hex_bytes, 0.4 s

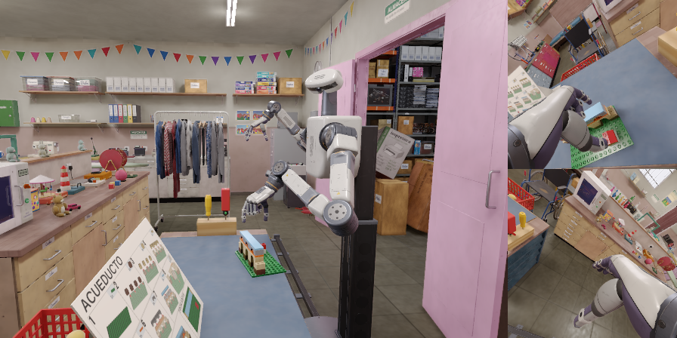R 19 70 1882, 0 100 0, -100 0 -7, 96, tips 15 -12 123, 21 106 124, 4 106 125, -13 107 122, -28 104 102. L 5 365 1206, -5 100 2, 94 4 34, 53, tips 15 -1 124, 15 -93 125, 6 -44 72, -10 -39 63, -22 -40 57. Base. Camera 522, 0 13 99, 100 0 0

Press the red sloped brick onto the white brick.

80080080080080080000080080080080080080080080080080080080080080080093474E7838008008006D88008008008008008008008008008017F481180780180D800800800
